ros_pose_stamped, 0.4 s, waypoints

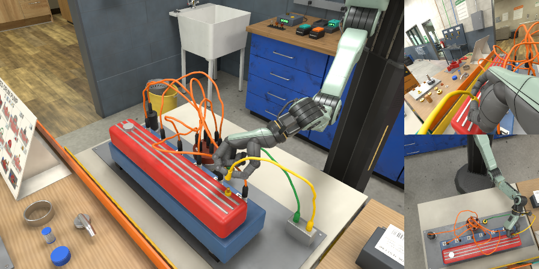R 776 475 1061, 54 51 -67, 69 -72 0, 0, tips 16 44 127, 25 69 131, 8 54 76, -13 52 67. Base. Camera 982 1008 1618, -20 -78 -59, -97 25 -1
pose: {position: {x: 0.7765, y: 0.4748, z: 1.0613}, orientation: {x: -0.849, y: -0.340, z: -0.376, w: 0.149}}
gripper: {position: 0.0000}
thumb: {thumb_x: 0.0162, thumb_y: 0.0441, thumb_z: 0.1270}
index: {index_x: 0.0254, index_y: 0.0688, index_z: 0.1313}
middle: {middle_x: 0.0083, middle_y: 0.0539, middle_z: 0.0761}
ring: {ring_x: -0.0134, ring_y: 0.0518, ring_z: 0.0674}
base: {forward: 0.0000, left: 0.0000, turn_left: 0.000}

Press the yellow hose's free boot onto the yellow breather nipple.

pose: {position: {x: 0.7775, y: 0.4779, z: 1.0529}, orientation: {x: -0.855, y: -0.306, z: -0.359, w: 0.214}}
thumb: {thumb_x: 0.0267, thumb_y: 0.0728, thumb_z: 0.1086}
index: {index_x: 0.0309, index_y: 0.0381, index_z: 0.1081}
middle: {middle_x: 0.0083, middle_y: 0.0534, middle_z: 0.0764}
ring: {ring_x: -0.0134, ring_y: 0.0519, ring_z: 0.0674}
